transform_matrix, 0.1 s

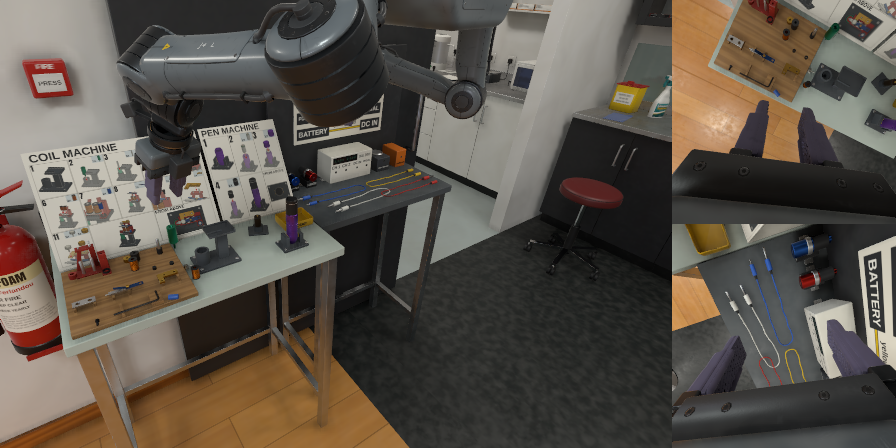R 391 -218 1173, 19 8 -98, 91 -40 14, 94. L 282 471 1179, 41 0 -91, 0 -100 0, 36. Base. Camera -374 802 1523, 51 -69 -51, -78 -62 5
right matrix: 0.380 0.906 0.187 0.391 0.913 -0.400 0.079 -0.218 0.146 0.141 -0.979 1.173; gripper: 0.094
left matrix: 0.910 0.001 0.415 0.282 0.001 -1.000 0.000 0.471 0.415 0.001 -0.910 1.179; gripper: 0.036
base: 0.000 0.000 0.000

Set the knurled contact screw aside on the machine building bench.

right matrix: 0.381 0.906 0.187 0.391 0.913 -0.400 0.077 -0.218 0.144 0.141 -0.979 1.173
left matrix: 0.909 0.000 0.416 0.281 0.001 -1.000 -0.001 0.470 0.416 0.001 -0.909 1.180
base: 0.000 0.000 -0.095
